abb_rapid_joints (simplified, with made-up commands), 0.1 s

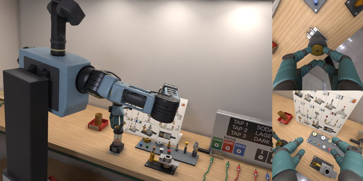R joints 57 79 -66 112 -90 45 -103, 522 -274 1135, 48 42 -77, 65 -76 0, 72, tips 19 -44 131, 19 44 131, -19 44 131, -19 -44 131. L joints 60 1 -82 83 59 -93 136, 394 -83 1016, 0 1 -100, -55 -84 -1, 24, tips 18 20 130, 19 -20 130, -19 -7 126, -19 6 126. Torso joints 882. Base. Camera -719 -968 1730, 78 54 -33, 60 -79 11
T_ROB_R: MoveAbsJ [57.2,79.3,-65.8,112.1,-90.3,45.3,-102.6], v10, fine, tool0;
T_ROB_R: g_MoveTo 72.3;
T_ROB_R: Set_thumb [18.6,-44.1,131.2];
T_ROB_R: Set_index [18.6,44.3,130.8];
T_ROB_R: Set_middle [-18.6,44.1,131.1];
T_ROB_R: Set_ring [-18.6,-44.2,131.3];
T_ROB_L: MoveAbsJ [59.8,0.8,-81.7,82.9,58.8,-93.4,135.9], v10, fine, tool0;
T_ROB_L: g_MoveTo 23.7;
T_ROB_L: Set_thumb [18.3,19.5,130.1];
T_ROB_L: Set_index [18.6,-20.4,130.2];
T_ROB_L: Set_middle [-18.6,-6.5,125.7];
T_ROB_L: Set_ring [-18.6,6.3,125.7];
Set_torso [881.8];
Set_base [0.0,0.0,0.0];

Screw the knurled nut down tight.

T_ROB_R: MoveAbsJ [57.2,79.3,-65.8,112.0,-90.3,45.3,-102.7], v10, fine, tool0;
T_ROB_R: g_MoveTo 71.7;
T_ROB_R: Set_thumb [18.6,-43.9,131.2];
T_ROB_R: Set_index [18.6,44.4,130.7];
T_ROB_R: Set_middle [-18.6,44.0,131.1];
T_ROB_R: Set_ring [-18.6,-44.7,130.6];
T_ROB_L: MoveAbsJ [63.8,2.5,-85.0,82.8,63.5,-89.9,98.5], v200, fine, tool0;
T_ROB_L: g_MoveTo 8.2;
T_ROB_L: Set_thumb [18.3,3.5,123.1];
T_ROB_L: Set_index [17.6,5.6,118.2];
T_ROB_L: Set_middle [-18.6,4.5,119.7];
T_ROB_L: Set_ring [-18.6,-4.7,119.7];
Set_base [-0.2,0.0,0.0];
